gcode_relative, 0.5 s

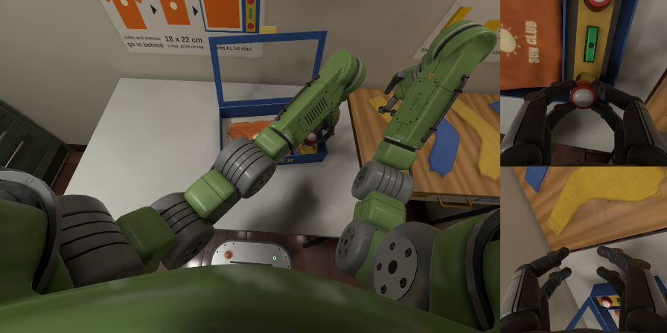R 597 -412 189, 35 -12 -93, -88 30 -37, 41, tips 18 -29 147, 18 28 147, -18 29 147, -18 -28 147. L 499 -177 106, -1 0 -100, 24 -97 -1, 21, tips 18 18 146, 18 -19 146, -18 -19 146, -18 18 146. Base. Camera 96 2 681, 44 3 -90, 7 -100 0

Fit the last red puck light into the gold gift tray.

T1 G91 G1 X0.0 Y0.0 Z0.0 A0.0 B0.0 C0.0 S41.0
T2 G91 G1 X0.5 Y-5.8 Z-11.3 A-0.4 B-0.2 C-4.5 S6.2
